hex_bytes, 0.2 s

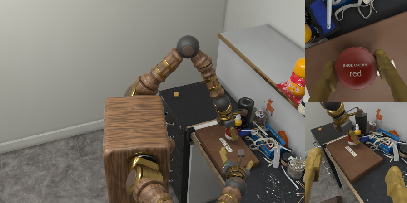R 298 991 907, 22 32 92, 89 32 -33, 100. L 353 1149 1216, 33 94 8, 24 0 -97, 56. Camera 1286, -1 62 79, 100 2 0

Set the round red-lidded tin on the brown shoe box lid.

8008008008008008000007E580385080080080091E
